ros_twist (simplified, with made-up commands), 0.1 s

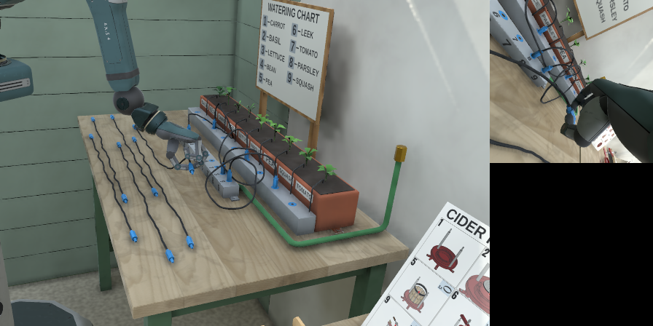R 242 -530 930, -17 -42 -89, 67 -71 21, 3, tips 18 34 106, 18 58 108, 7 45 63. Base. Camera -662 -1162 1427, 81 43 -39, 49 -87 6

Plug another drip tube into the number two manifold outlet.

twist: {linear: {x: 0.157, y: 0.106, z: 0.196}, angular: {x: 0.26, y: -1.05, z: -0.47}}
gripper: {position: 0.000}
thumb: {thumb_x: 0.000, thumb_y: 0.015, thumb_z: -0.009}
index: {index_x: 0.001, index_y: -0.015, index_z: -0.010}
middle: {middle_x: 0.000, middle_y: 0.000, middle_z: 0.000}
cmd_vel: {linear: {x: 0.000, y: 0.000}, angular: {z: 0.00}}
